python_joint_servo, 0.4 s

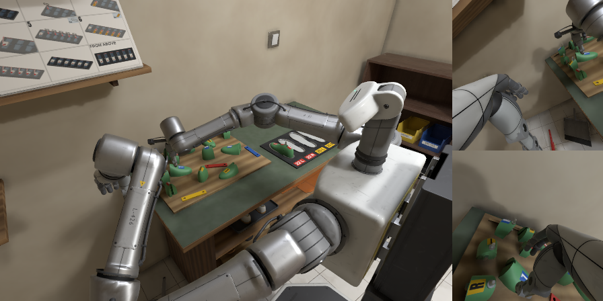R joints 100 9 -93 60 71 -83 105, 769 108 92, 0 0 -100, 86 -51 0, 64, tips 12 11 134, 26 91 135, 7 91 136, -11 44 71. L joints 28 79 9 130 78 -98 45, 520 430 249, 0 0 -100, -100 0 0, 104, tips 9 10 133, 25 -112 135, 7 -113 135, -11 -113 131. Torso joints 587. Base. Camera -76 597 761, 60 -58 -56, -70 -71 -3
right.servo_j([1.754, 0.150, -1.630, 1.042, 1.236, -1.444, 1.838])
right.gripper.move(0.064)
right.move_thumb(0.012, 0.011, 0.134)
right.move_index(0.026, 0.091, 0.135)
right.move_middle(0.007, 0.091, 0.136)
right.move_ring(-0.011, 0.044, 0.071)
left.servo_j([0.490, 1.384, 0.154, 2.261, 1.367, -1.704, 0.778])
left.gripper.move(0.104)
left.move_thumb(0.009, 0.010, 0.133)
left.move_index(0.025, -0.112, 0.135)
left.move_middle(0.007, -0.113, 0.135)
left.move_ring(-0.011, -0.113, 0.131)
torso.move(0.587)
base.move(0.000, 0.000, 0.000)

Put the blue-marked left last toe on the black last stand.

right.servo_j([1.684, 0.123, -1.655, 1.032, 1.181, -1.408, 1.874])
right.move_thumb(0.013, 0.011, 0.134)
right.move_ring(-0.011, 0.043, 0.071)
